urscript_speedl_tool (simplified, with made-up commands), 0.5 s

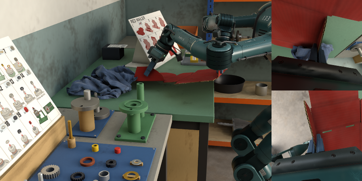R 334 404 1316, -15 90 -42, -94 0 34, 3. L 39 436 1409, -52 86 3, -33 -17 -93, 2. Base. Camera 523, -1 34 94, 100 3 0

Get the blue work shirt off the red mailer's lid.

right: speedl(in_tool([0.000, 0.000, 0.000, 0.00, 0.00, 0.00]), a=5)
right: rq_move(255)
left: speedl(in_tool([0.002, 0.024, 0.001, 0.61, 0.00, -0.44]), a=5)
left: rq_move(255)
set_base([0.000, 0.000, 0.000])
